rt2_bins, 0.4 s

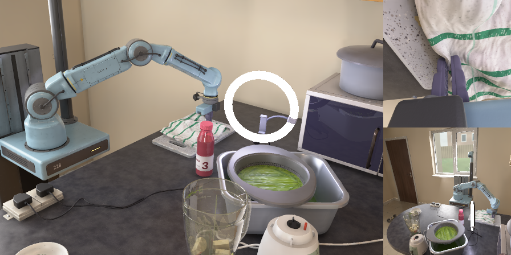R 446 553 42, -1 0 -100, 1 -100 0, 6. Camera 1324 -762 716, -54 73 -41, 80 61 3

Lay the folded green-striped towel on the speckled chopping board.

0 128 132 131 128 129 128 150
